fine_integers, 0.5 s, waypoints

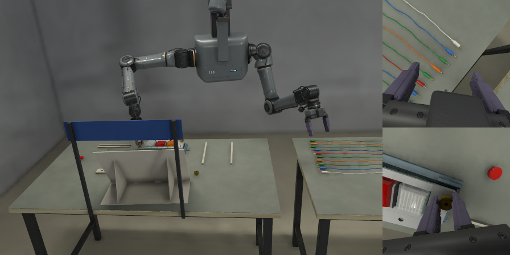R 268 -544 71, 0 0 -100, 36 -93 0, 24. L 553 435 187, 39 15 -91, 34 -94 0, 94. Base. Camera 2117 -220 958, -91 0 -40, 3 100 -7
26770,-54423,7075,30867,5832,-44,2355,55336,43472,18688,-29495,-5233,-6490,9400,0,0,0

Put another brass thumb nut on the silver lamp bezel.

26760,-54457,6365,30866,5837,-36,1431,55338,43468,18689,-29495,-5232,-6490,9400,-6,10,-1
